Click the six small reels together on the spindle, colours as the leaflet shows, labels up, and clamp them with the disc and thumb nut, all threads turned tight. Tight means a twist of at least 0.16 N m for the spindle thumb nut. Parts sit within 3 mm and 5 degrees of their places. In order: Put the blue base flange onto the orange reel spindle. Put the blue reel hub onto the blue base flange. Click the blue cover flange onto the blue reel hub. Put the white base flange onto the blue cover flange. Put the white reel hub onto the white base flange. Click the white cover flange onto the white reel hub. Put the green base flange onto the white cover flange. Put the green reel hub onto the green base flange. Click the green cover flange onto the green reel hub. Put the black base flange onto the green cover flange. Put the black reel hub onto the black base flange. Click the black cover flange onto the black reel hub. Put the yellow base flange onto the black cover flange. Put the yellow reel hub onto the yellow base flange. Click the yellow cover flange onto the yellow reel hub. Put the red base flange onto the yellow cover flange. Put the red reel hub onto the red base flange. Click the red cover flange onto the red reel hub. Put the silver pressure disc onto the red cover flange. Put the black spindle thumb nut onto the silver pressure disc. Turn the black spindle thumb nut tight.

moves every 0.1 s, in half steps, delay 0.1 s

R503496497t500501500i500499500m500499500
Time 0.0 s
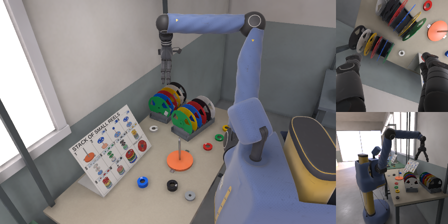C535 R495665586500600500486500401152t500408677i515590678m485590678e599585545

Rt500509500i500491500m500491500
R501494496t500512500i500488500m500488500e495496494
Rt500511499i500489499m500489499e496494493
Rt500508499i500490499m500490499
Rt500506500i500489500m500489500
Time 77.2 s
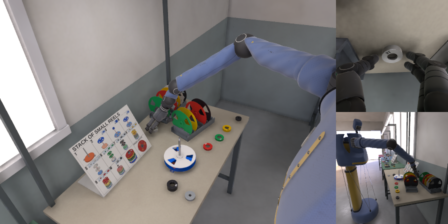C535 R467751566457589515450490414070t500454677i515546678m485546678e594610545

R501498496i500488500m500488500e496514499
Rt500511500i500489500m500489500e498516499
Rt500504499i500496499m500497499
Rt500508498i500493498m500495498
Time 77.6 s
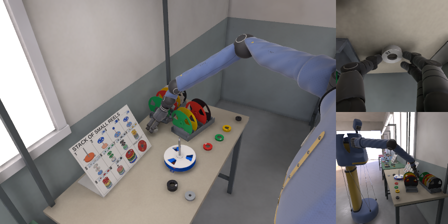C535 R467751566457589515450490414048t500464677i515535679m485534678e595611545

Rt500513497i500490497m500493498
Rt500512497i500489497m500493498
R501496498500500500500t500513497i500486497m500493499
Ri500484497
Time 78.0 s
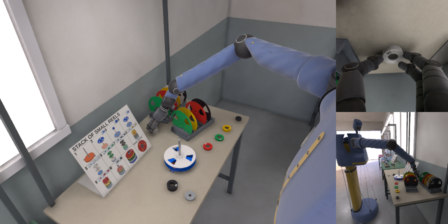C535 R467751566457589515450490414042t500467676i515536678m485527676e595611545

R501492498i500483497m500496500
R501476498e506510502
R501460498m500497499
R502454499t500511497i500486497m500498499
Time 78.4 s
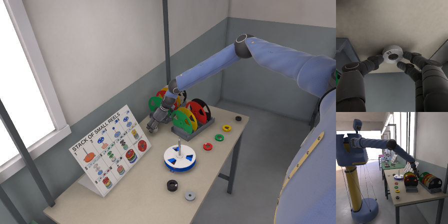C535 R467749566457589515450490414040t500467676i515536679m485524676e596611545

R499458496t500510498i500487497m500499499
R499472496t500509498
Ri500485497
Rm500499500
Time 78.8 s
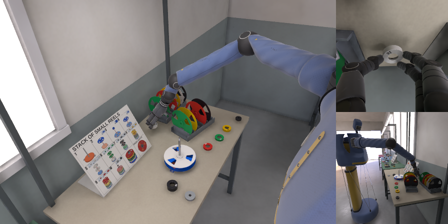C535 R467742566457589515450490414041t500467676i515536679m485525676e599608546

Rt500509498
hold
hold
R504476493
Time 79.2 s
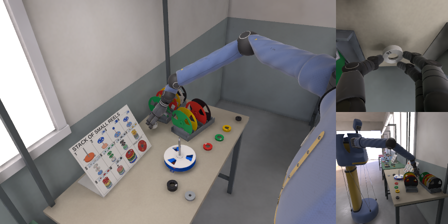C535 R467742566457589515450490414041t500467676i515536679m485525676e599608546

R506458487500498500500t500508498i500487497
R519444466500494500500
R532442443500490500500
R545438420498486499500
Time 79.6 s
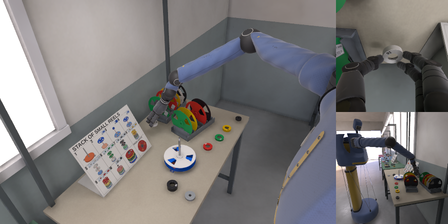C535 R469735563457589514451490413041t500467676i515536679m485524676e603604548

R551436407499484498500e547460510
R553436401499482498500e545460509
R553438399496480499500e548466508
R556440398496482499500e550470507
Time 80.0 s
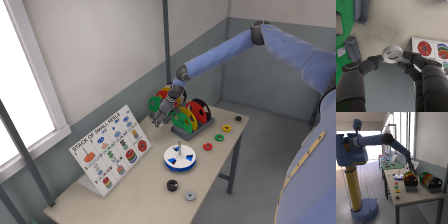C535 R478724548456589510459490409041t500467676i515536679m485524676e614596550

R558444396497482497500e546478506
R556438398496480499500e547474504
R558444396496480499500e543476502
R559448394497482497500e541480502
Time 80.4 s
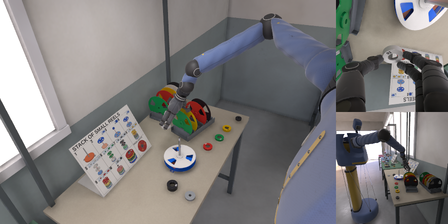C535 R491710524455589502473489404041t500467676i515536679m485524676e625589552

R554450395499482498500e531480501
R552466403499482498500e525490501
R546478418498486499500e520498502
R532502441498490499500e512506502
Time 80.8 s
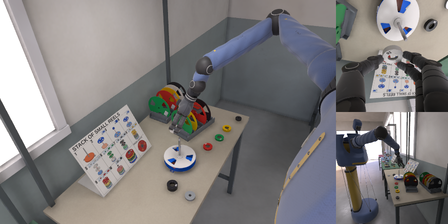C535 R501702506455589497484488402041t500467676i515536679m485524676e632585552

R520524462498492499500
R508552481
R502572492
R501586496e480548503
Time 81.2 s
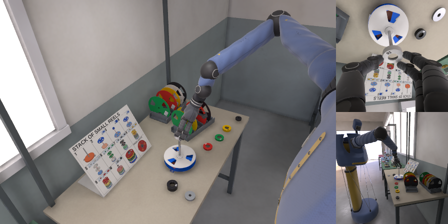C535 R507706495456589493491488401041t500467676i515536679m485524676e632588552

R501586498e485546502
R503586497e485548502
R503584497
R501562498
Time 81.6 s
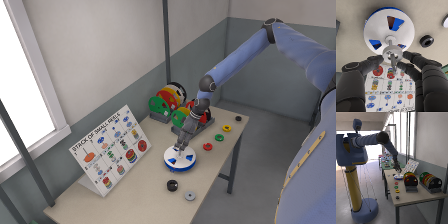C535 R508725495457590492491487401041t500467676i515536679m485524676e627597552

R502544499
R502522499
hold
hold
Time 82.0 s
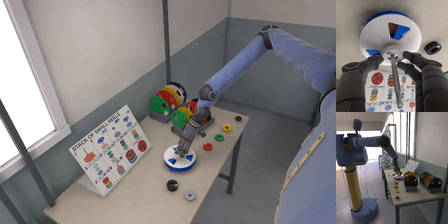C535 R508735495456590492491487401041t500467676i515536679m485524676e625603552

hold
hold
R499504498
R498512499
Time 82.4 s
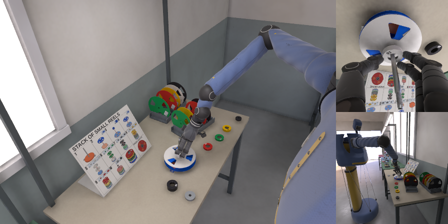C535 R508736495456589492491487401041t500467676i515536679m485524676e626603552

R500514500499502502500
R501510498e502504501
R501510496e498506499
R501510496e498506499
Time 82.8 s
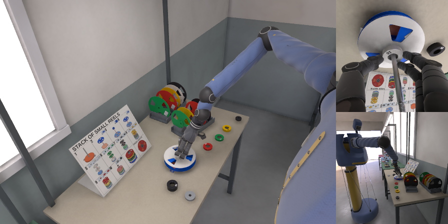C535 R507739495455589492490487401041t500467676i515536679m485525676e625605552

R501512496e498508499
R501512496e500510500
hold
Ri500485497
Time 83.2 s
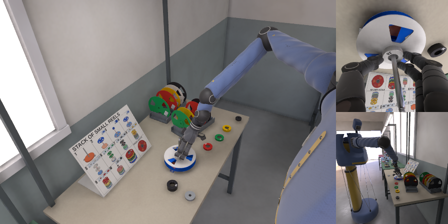C535 R507740495455589493490487401040t500467676i515536678m485524676e624605552

Rt500509499i500484497m500498500
Rt500510498m500498499
Rt500507499i500488498
R503502497t500502500i500496500m500499500
R503496497t500499500i500501500m500501500
R501496496t500498500i500502500m500502500
